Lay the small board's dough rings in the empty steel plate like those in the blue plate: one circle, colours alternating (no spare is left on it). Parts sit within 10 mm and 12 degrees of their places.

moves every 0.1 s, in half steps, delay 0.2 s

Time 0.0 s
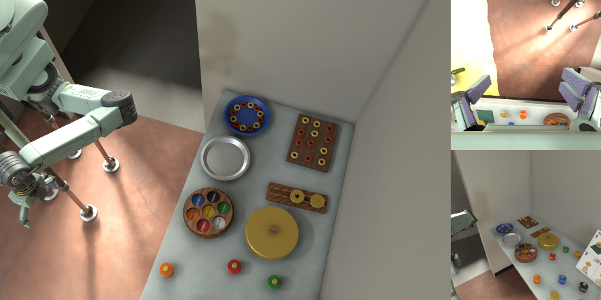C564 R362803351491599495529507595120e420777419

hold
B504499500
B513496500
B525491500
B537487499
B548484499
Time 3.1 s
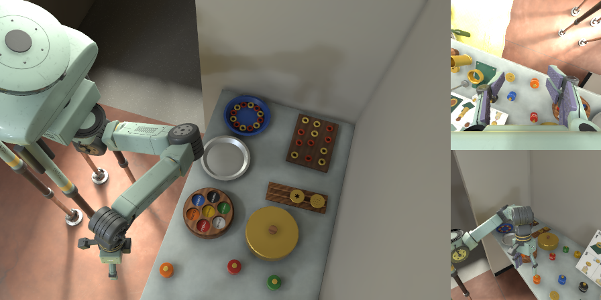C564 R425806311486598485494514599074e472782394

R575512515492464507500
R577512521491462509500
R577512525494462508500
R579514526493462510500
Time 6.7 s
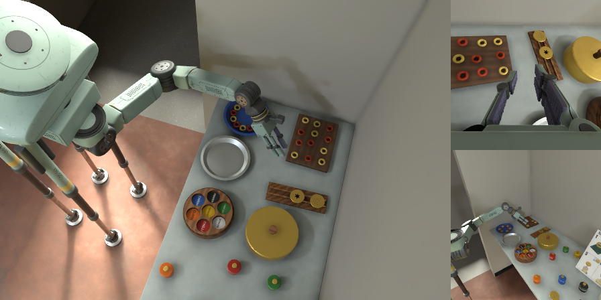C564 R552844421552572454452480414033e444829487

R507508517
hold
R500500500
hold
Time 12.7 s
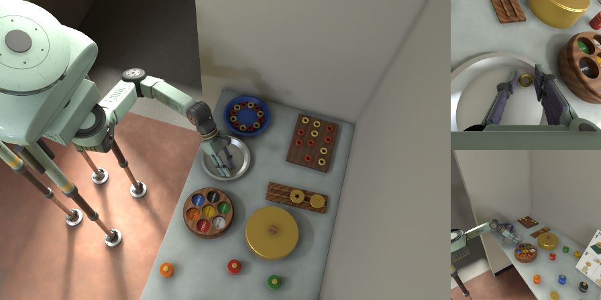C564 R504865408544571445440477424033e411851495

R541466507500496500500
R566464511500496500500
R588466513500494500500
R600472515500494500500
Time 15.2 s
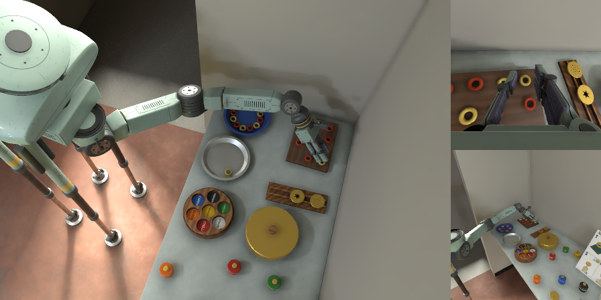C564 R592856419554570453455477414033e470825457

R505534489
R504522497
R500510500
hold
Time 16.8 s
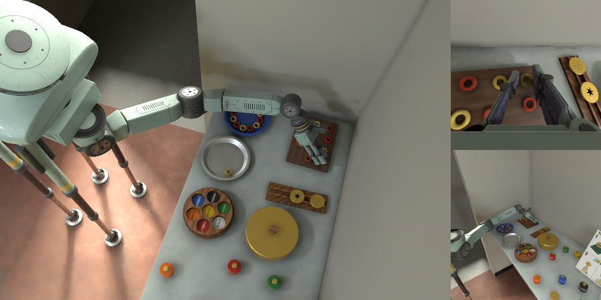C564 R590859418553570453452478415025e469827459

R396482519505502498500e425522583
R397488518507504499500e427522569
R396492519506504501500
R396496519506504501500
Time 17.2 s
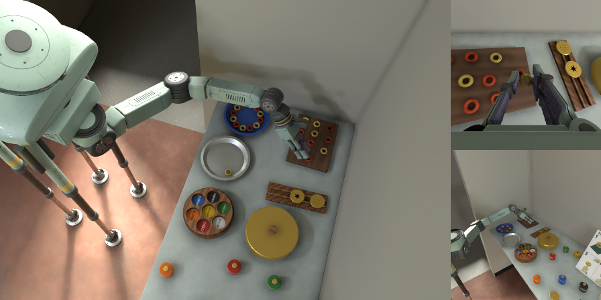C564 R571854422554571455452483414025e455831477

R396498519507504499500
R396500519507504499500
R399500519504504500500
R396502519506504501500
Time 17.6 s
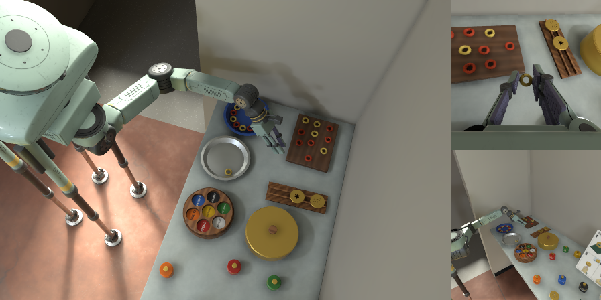C564 R549853426554573458450488414025e438834490

R394506519506504501500
R394506519506504501500
R396508519506504501500
R399512519506504501500
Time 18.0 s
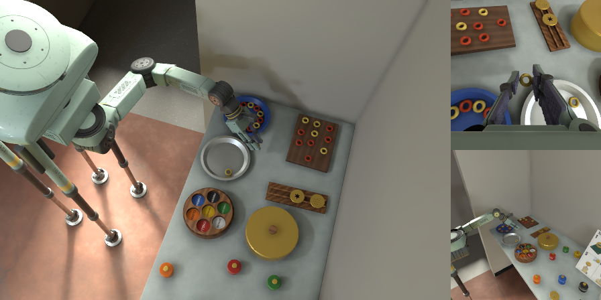C564 R527853430554574461448493415025e421837498

R406516518506502501500
R421518514506502501500
R443520511506504501500
R468518506504504500500
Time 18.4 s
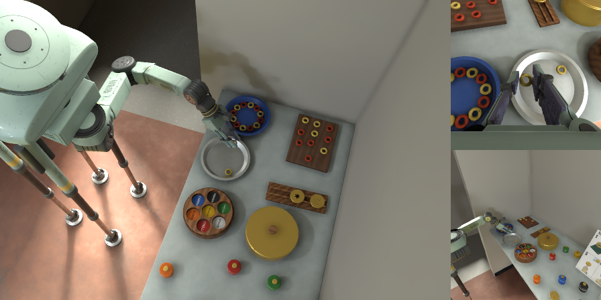C564 R506856433554576463447497415025e401841501

R485512504
R496504500
hold
hold
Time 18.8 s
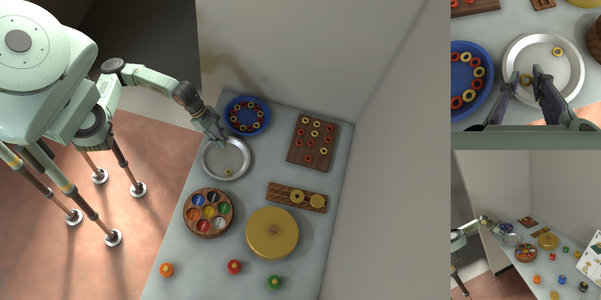C564 R498859435554576465445500416025e392843501

hold
R499516502
R499530502
R501528503
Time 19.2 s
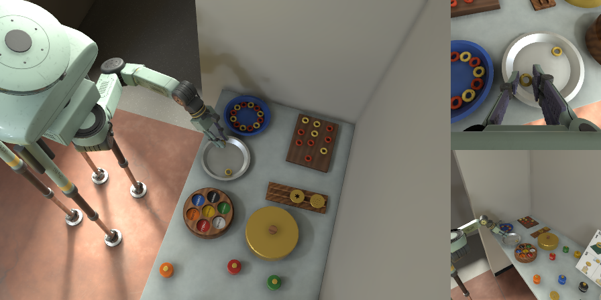C564 R498859435554577465445500416025e392843501

R500518500
hold
R500502500
hold
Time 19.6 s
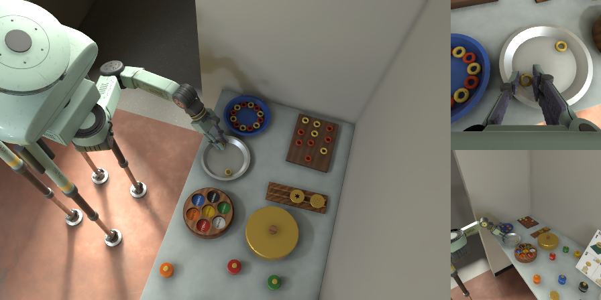C564 R498865435554577465445500416025e391846500

hold
hold
R500500500500500500507
hold
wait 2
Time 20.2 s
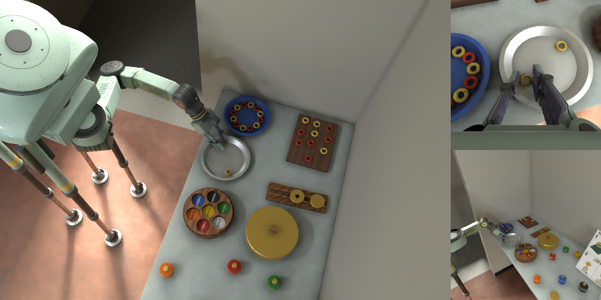C564 R498865435554577465445500416027e391846500

R501496498
R504488500500498500500
R518476500498494499500
R540468500496488500500
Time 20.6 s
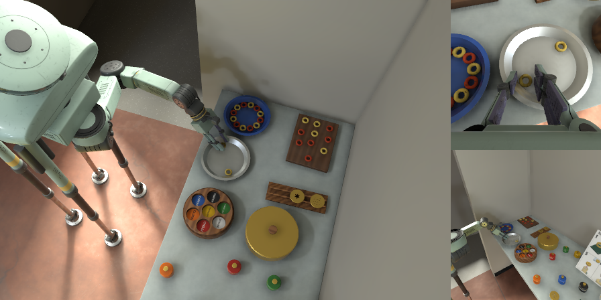C564 R498864435554577465445500416032e391846500

R566466497494484499500
R587468497494482499500
R598474496494482499500
R603480496494482499500
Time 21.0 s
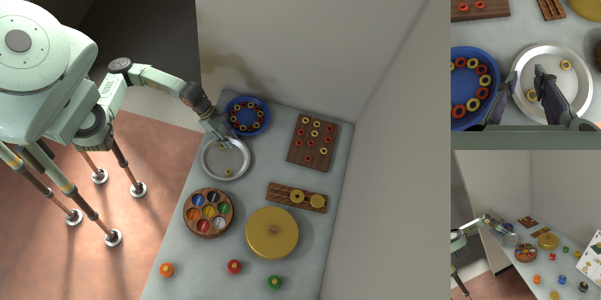C564 R508857435557575467453497412032e399842501

R605484497492480498500
R603488496493480496500
R606490495495480497500
R605492497494482499500
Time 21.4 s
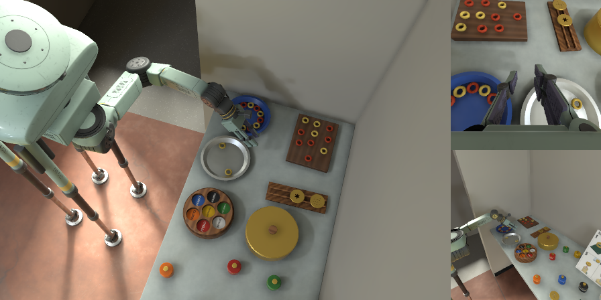C564 R530853434561574471465492407032e418838498

R605494497494482499500
R605498497493480496500
R603500496493480496500
R603502496495480497500
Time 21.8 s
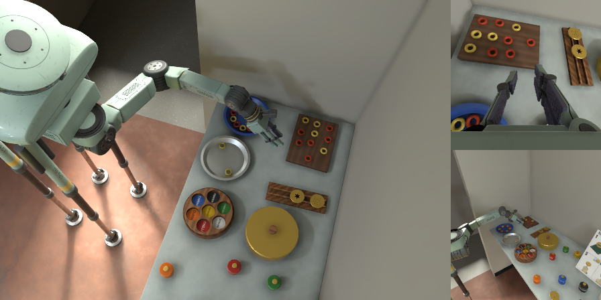C564 R553852433564573476478487403032e436834491

R606504495495480497500
R603506496495480497500
R597510495494482499500
R588514495494482499500
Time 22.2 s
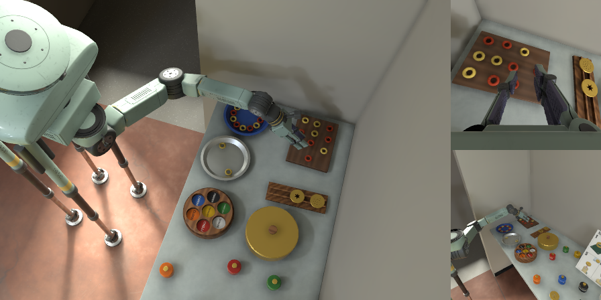C564 R575852432568571482492482402032e451831480

R569516497495482497500
R544516497496484496500
R523514498497490496500
R509508500
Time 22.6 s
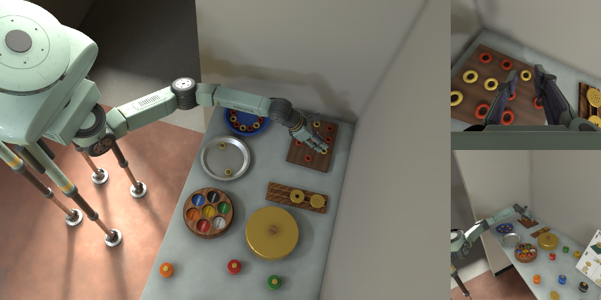C564 R592855430570570487504478403032e464828467

R502502501500498500500
hold
hold
R509518496
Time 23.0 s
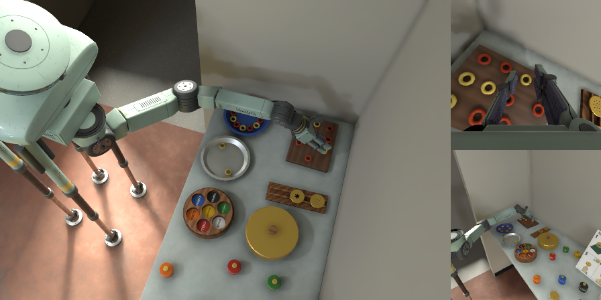C564 R593856430571570489507477403032e465828464

R515532492
R511532492
R503520499
R499510502
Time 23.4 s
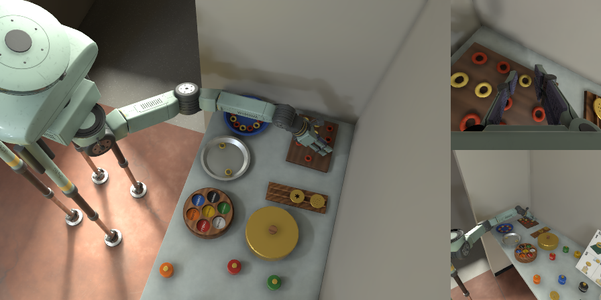C564 R595861429571570489507477403032e466829462

R500504500
hold
hold
R500502500500500500493
hold
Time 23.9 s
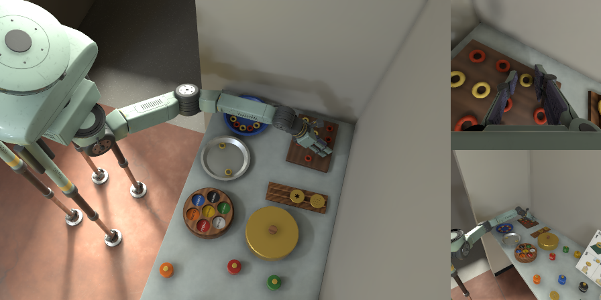C564 R595862429571570489507477403032e466831462

hold
hold
R497496501
R495488502500502500500
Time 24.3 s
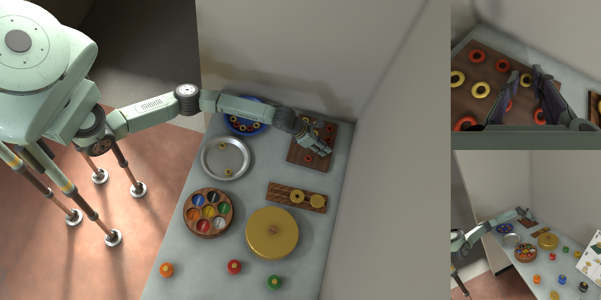C564 R595862429571570489507477403026e466831462

R479478501500506500500
R456470498499510502500
R433472500499514502500
R413476499499516502500
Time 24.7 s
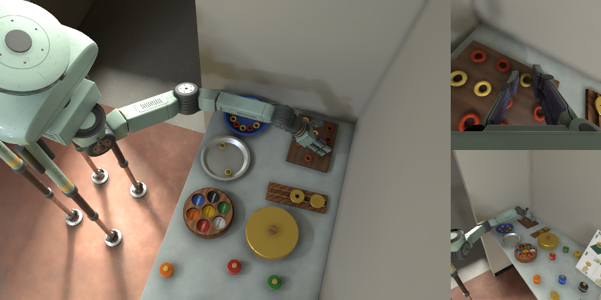C564 R594860429571570487505477403026e465830464

R400482499501518503500
R398486498500518504500
R395492499498518504500
R395496499498518504500
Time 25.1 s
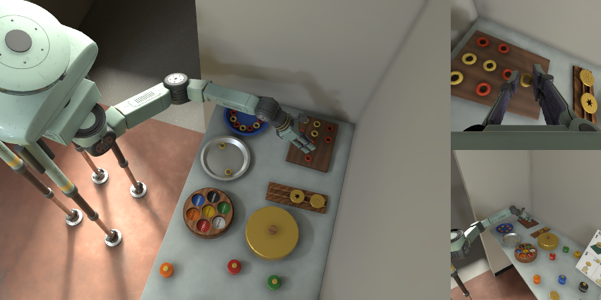C564 R576855429568570480495477403026e454833477

R394496498500518504500
R394498496500518504500
R396500497498518504500
R394500498498518504500
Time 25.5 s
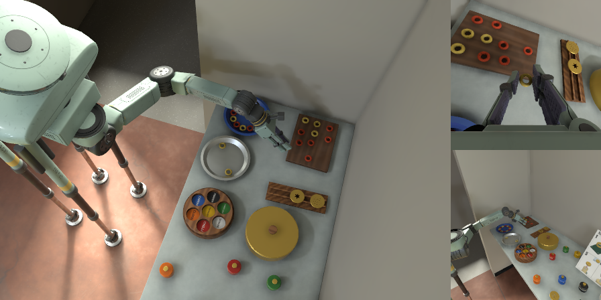C564 R554853428564571472484477404026e440837488

R394502498500518504500
R396504497500518504500
R394506498500520504500
R394506498498520504500
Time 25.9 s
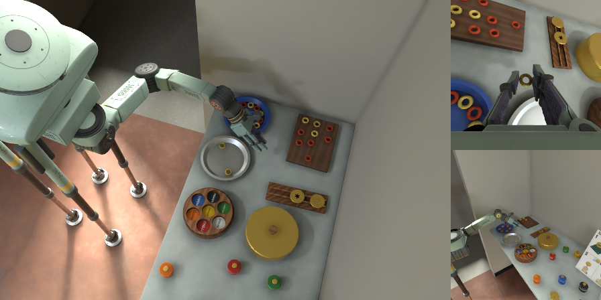C564 R532853428559572464472476407026e424842495

R396508497498518504500
R396512497500518504500
R401514497501518503500
R410516497499518502500
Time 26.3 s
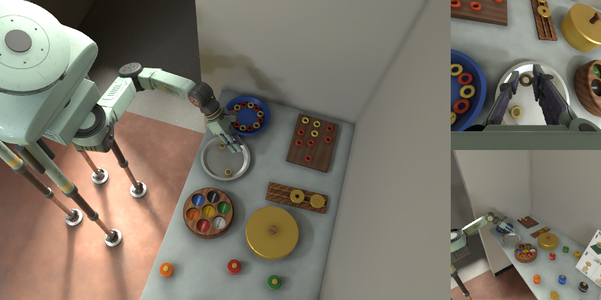C564 R509854427553573456461475411026e407847498

R429518498500518504500
R453520499500516504500
R476516499
R491508500499504502500
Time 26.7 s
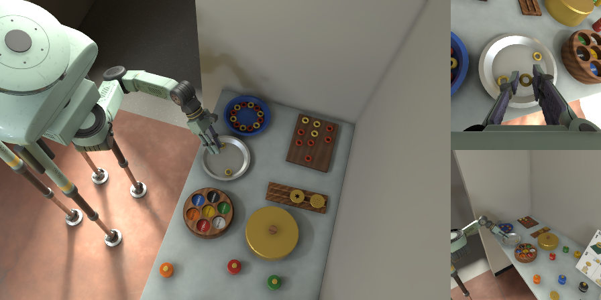C564 R491857427546573450450475417026e392852498

hold
hold
hold
Re506514492
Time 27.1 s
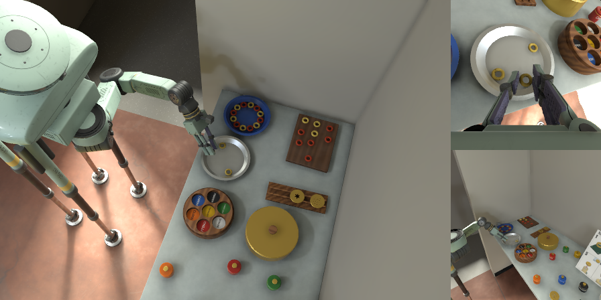C564 R488859427543574448447474419026e389853497

Re511532483
Re513540479
Re513540478
R500512500e506534479
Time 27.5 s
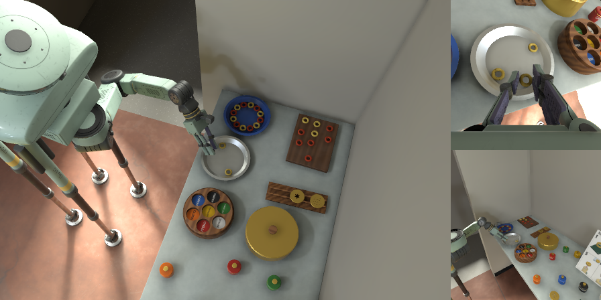C564 R488859427543574448447474419026e390856496

R500528500e494528481
R500530500e490526484
R500522500e496526482
R500512500e500518487
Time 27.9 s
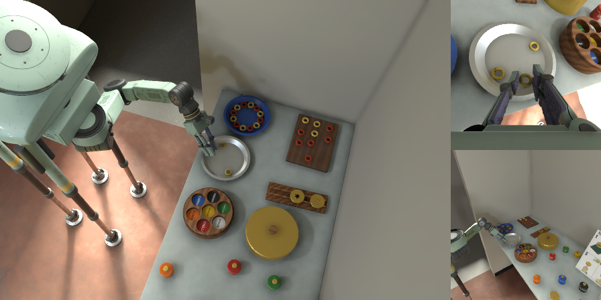C564 R488862427543574448447474419026e391864491

Re501506494
hold
hold
R500500500500500500507
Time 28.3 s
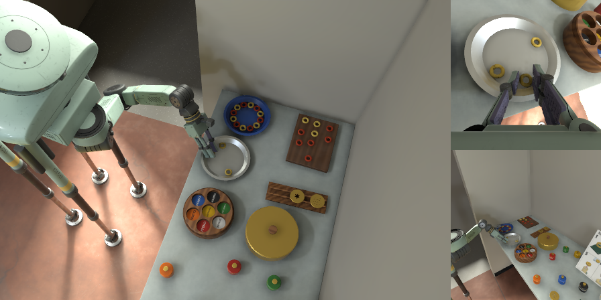C564 R488865427543574448447474419026e390867488

hold
hold
hold
hold
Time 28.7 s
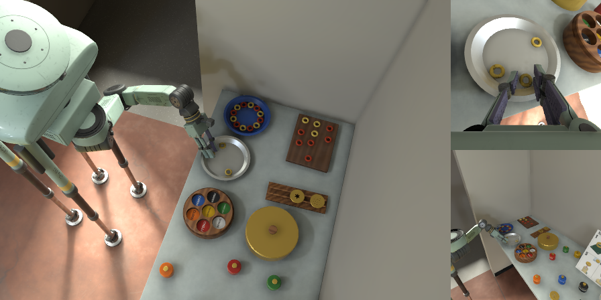C564 R488865427543574448447474419032e390867488

R502494501
R506484501500496500500
R524474505500488500500
R546466510501480498500
R570466517501472498500
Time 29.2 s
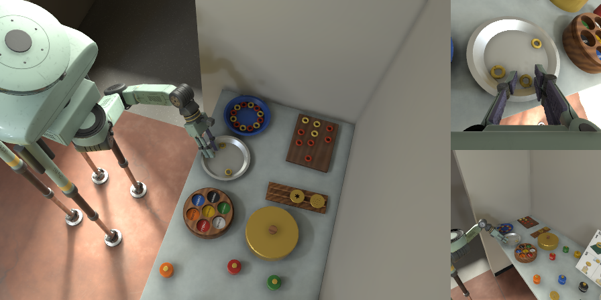C564 R488864427544574449448474419033e391866489

R590468521501468498500
R600474523502468496500
R605480524502468496500
R603486523502466496500
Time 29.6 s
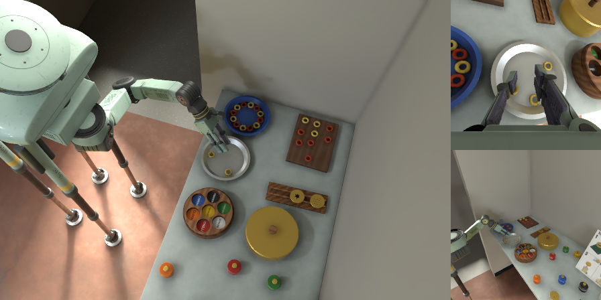C564 R502857430553574458464475410033e403859493

R605488524500466496500
R605490524500466496500
R606494524502466496500
R606496524502466496500
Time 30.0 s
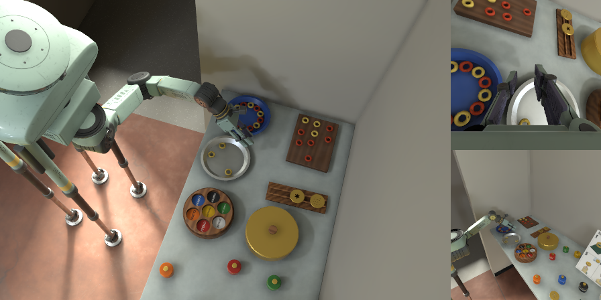C564 R525853435562573472486476404033e419852492

R605498524502468496500
R606500524502466496500
R605502524502466496500
R607504523502466496500
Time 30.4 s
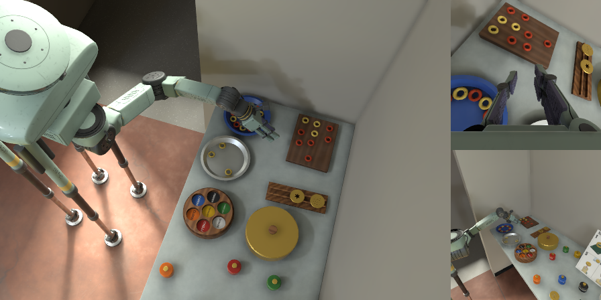C564 R547852440568573488509476403033e435846488

R607508523502466496500
R599512521502466496500
R588514517502466496500
R565516513502472496500
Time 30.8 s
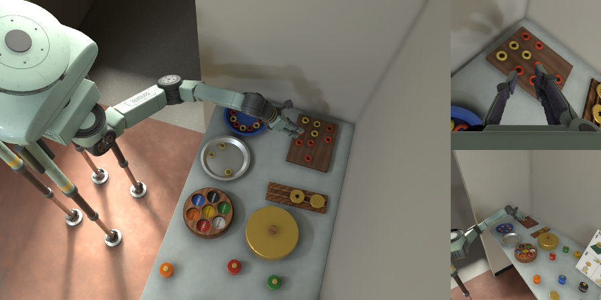C564 R570852445569572506531477408033e451839478

R543518508502476496500
R520514505502484496500
R508508502
hold
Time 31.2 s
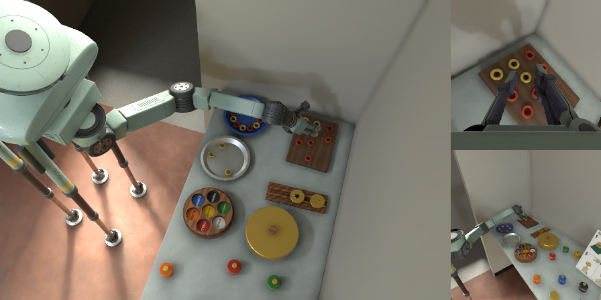C564 R585855447568570520550476416033e462835467

hold
hold
hold
hold
